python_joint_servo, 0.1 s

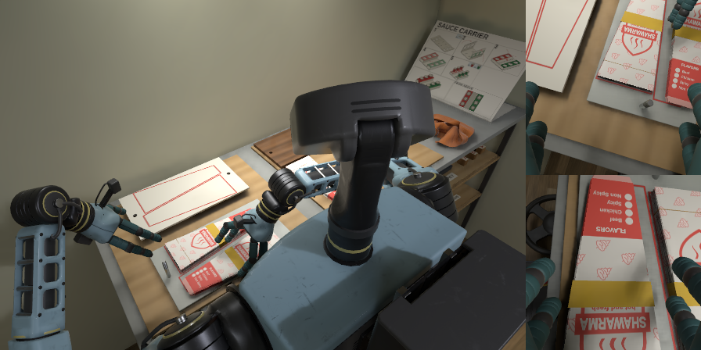R joints 58 42 -73 132 -117 63 -97, 350 34 856, 15 61 -78, 98 -2 17, 91, tips 19 -53 131, 19 54 131, -19 54 132, -19 -54 131. L joints 39 50 -12 110 -88 102 -124, 463 222 971, 15 -55 -82, -96 -26 0, 112, tips 19 66 131, 19 -66 131, -19 -66 131, -19 66 131. Torso joints 601. Base. Camera -144 270 1562, 64 -42 -64, -58 -81 -4
right.servo_j([1.005, 0.729, -1.274, 2.311, -2.050, 1.095, -1.691])
right.gripper.move(0.091)
right.move_thumb(0.019, -0.053, 0.131)
right.move_index(0.019, 0.054, 0.131)
right.move_middle(-0.019, 0.054, 0.132)
right.move_ring(-0.019, -0.054, 0.131)
left.servo_j([0.682, 0.876, -0.207, 1.923, -1.542, 1.773, -2.160])
left.gripper.move(0.112)
left.move_thumb(0.019, 0.066, 0.131)
left.move_index(0.019, -0.066, 0.131)
left.move_middle(-0.019, -0.066, 0.131)
left.move_ring(-0.019, 0.066, 0.131)
torso.move(0.601)
base.move(0.000, 0.000, 0.000)

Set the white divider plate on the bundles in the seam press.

right.servo_j([1.009, 0.729, -1.284, 2.341, -2.123, 1.102, -1.671])
right.gripper.move(0.092)
right.move_thumb(0.019, -0.054, 0.131)
right.move_index(0.019, 0.054, 0.132)
right.move_middle(-0.019, 0.054, 0.131)
